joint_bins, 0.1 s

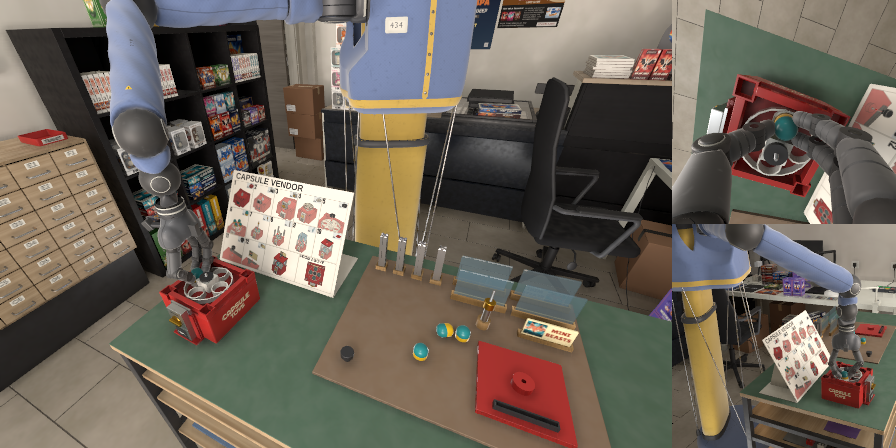R joints 91 66 -122 94 -60 -2 -53, 663 -601 127, -1 -1 -100, -99 17 1, 20, tips 0 -22 175, 15 20 177, -15 21 177. Torso joints 922. Base. Camera 1244 -208 650, -84 -4 -55, -3 100 -2

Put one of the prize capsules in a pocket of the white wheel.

128 128 128 128 128 128 128 9 128 124 130 128 131 130 128 132 130 128 128 128 128
